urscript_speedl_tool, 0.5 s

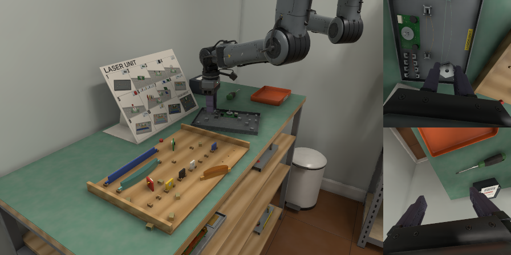R 386 296 1473, -36 88 31, -65 0 -76, 94. L 80 426 1060, 4 100 -3, -35 -1 -94, 32. Base. Camera 499, 0 44 90, 100 0 0

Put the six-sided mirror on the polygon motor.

speedl(in_tool([0.000, 0.000, 0.000, 0.00, 0.00, 0.00]), a=5) # right
rq_move(0) # right
speedl(in_tool([0.097, -0.181, 0.020, 0.01, -0.08, -0.15]), a=5) # left
rq_move(195) # left
set_base([0.000, 0.000, 0.000])
